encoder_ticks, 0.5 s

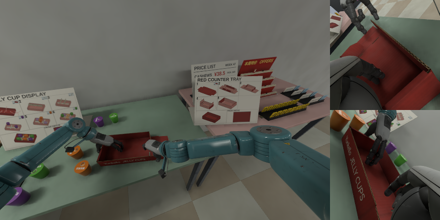R joints 71 26 -99 108 18 -47 62, 441 35 854, 15 15 -98, 68 70 21, 47, tips 15 5 123, 15 89 124, 6 44 74. L joints 51 41 -50 68 92 -74 -79, 503 266 819, 1 3 -100, -2 100 3, 96, tips 16 13 123, 21 -106 124, 4 -106 125. Torso joints 320. Base. Camera 146 -8 1386, 77 -7 -64, -9 -100 0
2850,2341,921,3274,2253,1519,2753,47,15,5,123,15,89,124,6,44,74,2633,2517,1482,2826,3095,1206,1153,96,16,13,123,21,-106,124,4,-106,125,320,0,0,2048

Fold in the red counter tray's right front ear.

2951,2231,852,3053,2513,1653,2588,47,14,4,123,15,90,124,6,44,74,2638,2507,1463,2816,3066,1205,1165,96,16,12,123,21,-107,124,4,-102,127,320,0,0,2048
